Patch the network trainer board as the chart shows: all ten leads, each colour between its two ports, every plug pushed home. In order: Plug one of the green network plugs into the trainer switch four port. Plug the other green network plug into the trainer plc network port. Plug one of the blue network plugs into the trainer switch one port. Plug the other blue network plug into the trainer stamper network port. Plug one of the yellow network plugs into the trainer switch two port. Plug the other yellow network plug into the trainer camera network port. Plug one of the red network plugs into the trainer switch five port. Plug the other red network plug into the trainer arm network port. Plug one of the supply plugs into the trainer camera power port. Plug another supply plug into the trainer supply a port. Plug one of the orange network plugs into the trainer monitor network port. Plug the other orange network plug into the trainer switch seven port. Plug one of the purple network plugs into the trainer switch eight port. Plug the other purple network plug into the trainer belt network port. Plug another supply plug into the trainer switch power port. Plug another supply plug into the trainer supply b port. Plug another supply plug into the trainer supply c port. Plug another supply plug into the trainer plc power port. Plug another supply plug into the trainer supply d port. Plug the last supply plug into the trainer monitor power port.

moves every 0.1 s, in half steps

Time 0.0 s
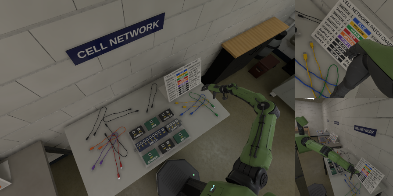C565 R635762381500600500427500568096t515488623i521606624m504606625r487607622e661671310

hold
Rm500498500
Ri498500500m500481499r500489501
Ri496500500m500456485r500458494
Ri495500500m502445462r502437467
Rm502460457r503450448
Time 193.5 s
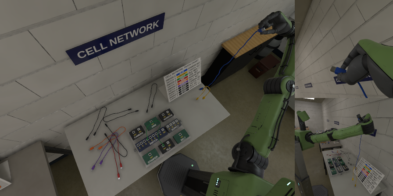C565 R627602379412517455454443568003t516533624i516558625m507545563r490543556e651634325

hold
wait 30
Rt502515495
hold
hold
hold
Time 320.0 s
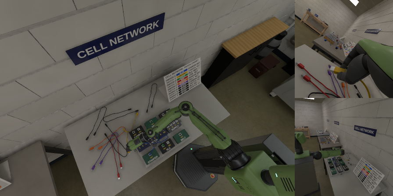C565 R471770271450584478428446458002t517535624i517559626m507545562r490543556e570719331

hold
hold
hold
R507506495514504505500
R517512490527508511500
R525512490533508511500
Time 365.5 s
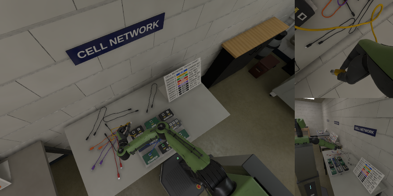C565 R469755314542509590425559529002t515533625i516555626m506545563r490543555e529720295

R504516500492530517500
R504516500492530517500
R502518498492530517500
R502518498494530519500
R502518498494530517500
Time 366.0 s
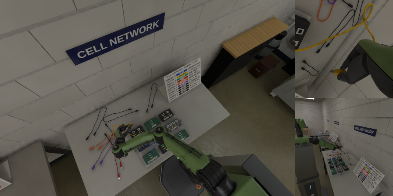C565 R470761313564524573427549547002t515533625i516555626m506545563r490543555e525724289

R502516498494530517500
R500516496496532518500
R500518496496532518500
R500518496496532518500
R501518494498530518500
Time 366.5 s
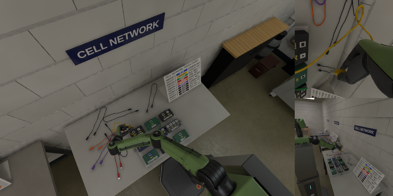C565 R471766312578538550437540567002t515533625i516555626m506545563r490543555e520725283

R503524494502528522500
R505530494507524525500
R504532496511520529500
R506534497513518530500
R506536497513514532500
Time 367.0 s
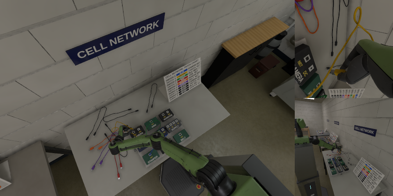C565 R472775310575554538445519581002t515533625i516555626m506545563r490543555e521728281

R508536499513512532500
R508538499513512532500
R510540499510510533500
R510540499509510529500
R508542501503508525500
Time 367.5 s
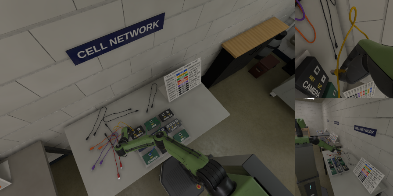C565 R474787310560571537452496587002t515533625i516555626m506545563r490543555e527732283

R506538501500504516500
R504532500497502508500
R502524500498500504500
R500518500498500502500
R500510500
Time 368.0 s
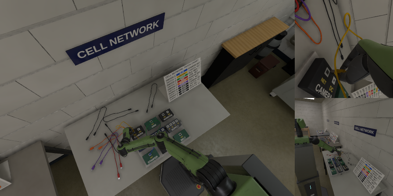C565 R475794310557575535453494588002t515533625i516555626m506545563r490543555e529734282

hold
hold
R500506498498498500500
R500512498498496500500
R500512500
R500508500
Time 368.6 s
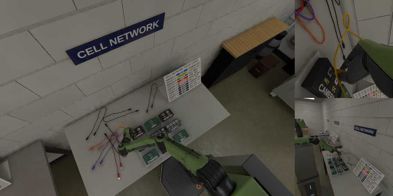C565 R475796310556575535452495587002t515533625i516555626m506545563r490543555e529735281

R500506498498500500500
R500506498
hold
hold
R502508498500500502500t501517494i503483493
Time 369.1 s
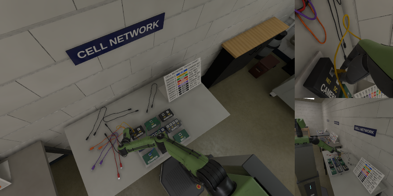C565 R475797310556575534452496587002t515533625i516555626m506545563r490543555e529735281

R504512496t503525491i505475489r500500501
R507514495498500500500t504530487i506470485
R507518495498500500500t505533485i507466482
R505518494t505535483i508463479
R507520495498500500500r500500499
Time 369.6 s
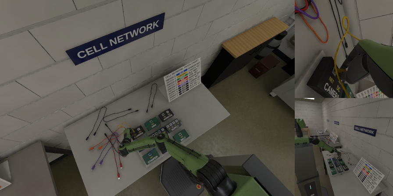C565 R475799309555576534452496587000t514536624i516556627m506545563r490543556e530736280

R507522493
R509524493496500500500i508461478
R507526495
R506520497
hold
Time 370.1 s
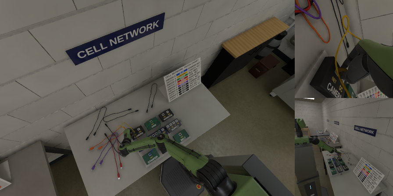C565 R475800309554577533452496587000t513538623i516558627m506545563r490543555e530737280

hold
hold
R504508498
R500498500500500498500
R500496500
hold
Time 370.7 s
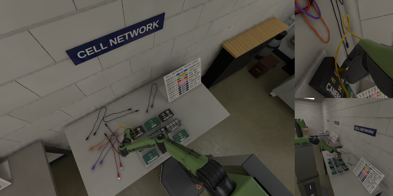C565 R475800309555576534451496587000t514537624i516557627m506545563r490543555e530737280

R502502498t504527488i506466484m500500499
R502504496t503521492i505472488
Rt504524490i506469486
R500500498t504526489i506467485
Rt503518493i505476490m500500502r500499502
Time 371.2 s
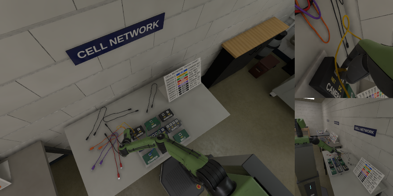C565 R475800309555577534451497587000t514537624i516557627m506545562r490543555e530736280

Rt501504498i501493496m500499507r500497506
Rt501494500i499508499m500499510r500499507
Rt501493501r500498509
Rt501492501i499507499m500500505r500499507
Rt500496500i500503499r500499506
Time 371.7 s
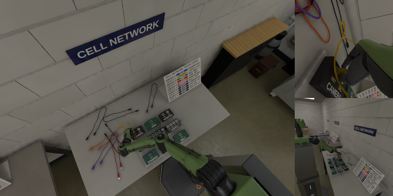C565 R475800309555576533452497587009t515530625i515564626m506544573r490540566e530737280

Rt500499500i500500499
Ri500499500
hold
Rr500501499
hold
Rr500501499
Rr500500499
Rr500500499
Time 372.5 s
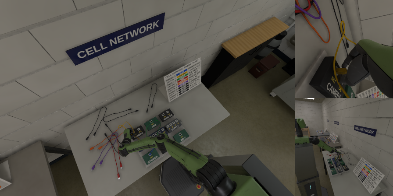C565 R475800309555576533452497587010t515529624i515564625m506544574r490541567e530737280

R496490498r500500499
R489478493r500500499
R483462492500498496500
R481450492501496494500
R481436494501496490500
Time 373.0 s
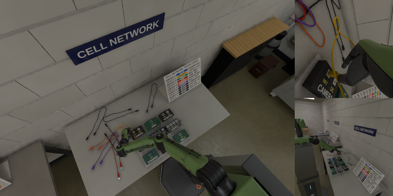C565 R471791307557574535450498586010t515529624i515564625m506544574r490541566e527734281

R480422496504494486500t500498500i500502500
R477414493503488490500t500495500i500505500
R471414489503482494500t500496500
R466440482501478506500
R462474478500476520500
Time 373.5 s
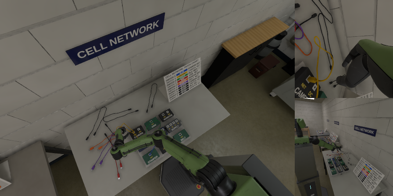C565 R463772304552573545437496578016t515525625i515569625m506544574r490541566e524728284

R462496478497478526500
R462500478497478528500
R462500478495476528500
R462500476495476528500
R464498476493476527500
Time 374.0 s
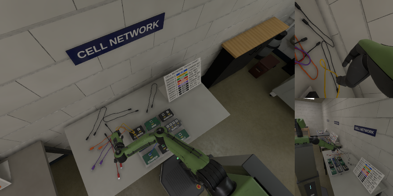C565 R451772298521584550424481563017t515525625i515569625m506544574r490541566e527727289

R466498478493476527500
R466496478491476527500
R466494478491476527500
R468494478489476525500
R470492479487476525500
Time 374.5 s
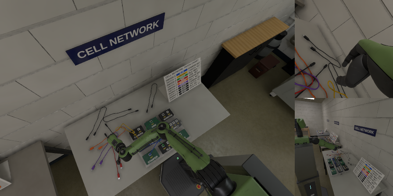C565 R441770293488589544418466547017t515525625i515569625m506544574r490541566e531722296

R470488479487474525500
R468486480485474523500
R468484480484474520500
R470480481482474518500
R470476479480474516500
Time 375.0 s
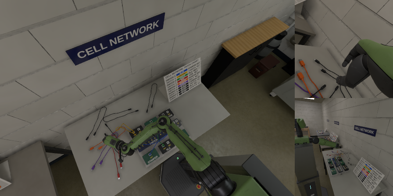C565 R432766286462590524416456533017t515525625i515569625m506544574r490541566e531710303

R466472478479472512500
R466470478479472510500
R469468474477474506500
R478476479484480502500
R491490491
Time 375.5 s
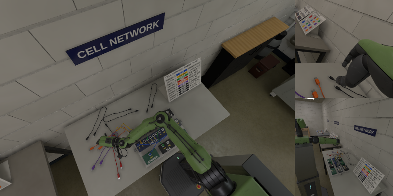C565 R424759280455589499413456521017t515525625i515569625m506544574r490541566e526694305

R498498498498498500500
hold
hold
hold
B506500500
B520500500
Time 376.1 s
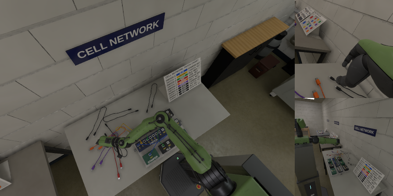C565 R423758280455589498413456522017t515525625i515569625m506544574r490541566e525693305

B533500500
B537500500
B529500500
B514500501
B503500511
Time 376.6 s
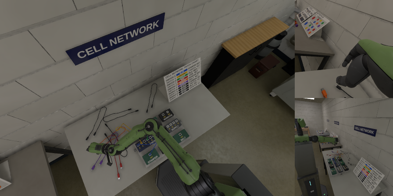C565 R409760269455589499412457521017t515525625i515569625m506544574r490541566e513693296

B499500528
R504496499 B499500543
B499500548
B500500540
B500500522
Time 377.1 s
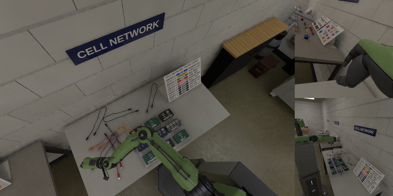C565 R403759243455589493411456509017t515525625i515569625m506544574r490541566e501694284

hold
R506496508
hold
hold
hold
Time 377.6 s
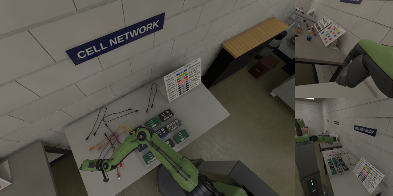C565 R403759242455589492411456508017t515525625i515569625m506544574r490541566e501693283

hold
hold
R502500501
R500510500e500510500
R498524499e500522500
